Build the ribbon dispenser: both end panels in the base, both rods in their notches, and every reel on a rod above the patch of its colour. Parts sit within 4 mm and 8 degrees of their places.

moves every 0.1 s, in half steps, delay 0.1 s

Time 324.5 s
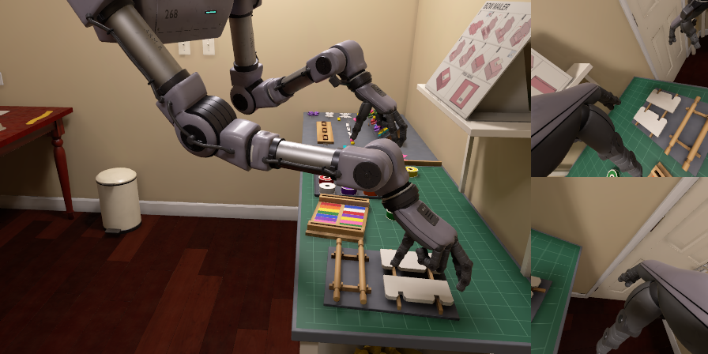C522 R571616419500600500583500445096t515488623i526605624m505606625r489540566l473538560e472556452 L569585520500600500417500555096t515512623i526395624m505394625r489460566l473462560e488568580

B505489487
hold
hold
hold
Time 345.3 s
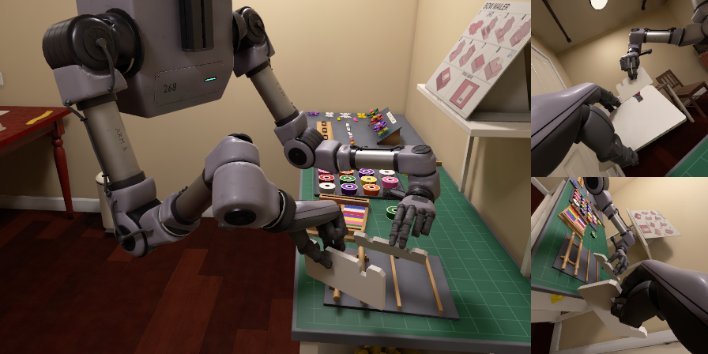C522 R526602412549587494557474578002t515537623i521555625m505554625r488543556l472540551e440604442 L568622455465570437526571565080t515499625i525404626m505405625r488458556l472461551e526596541

L463466480466512516500
Rt505535481m500479486 L465466478467510514500
L465468478467510514500
L465468480467510514500
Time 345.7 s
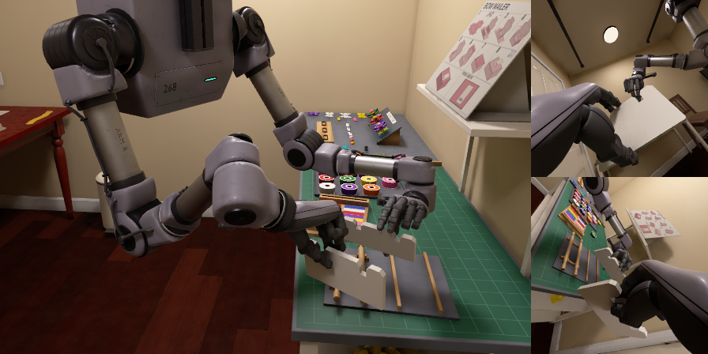C522 R526602412549587494557474578002t515537623i521555625m505554625r488543556l472540551e440604442 L560614451454549426522587544080t515499625i525404626m505405625r488458556l472461551e525596538

L467468480469510514500
L474476485475508511500
L481482488481506508500
L491490493
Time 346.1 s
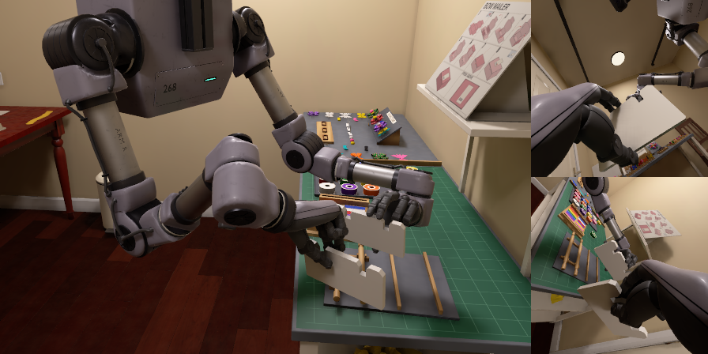C522 R526602412549587493557474578002t515537623i521555625m505554625r488543556l472540551e440604442 L554608447445529421516596524080t515499625i525404626m505405625r488458556l472461551e524597534

L496496496496502502500
L500500500
hold
R498502498
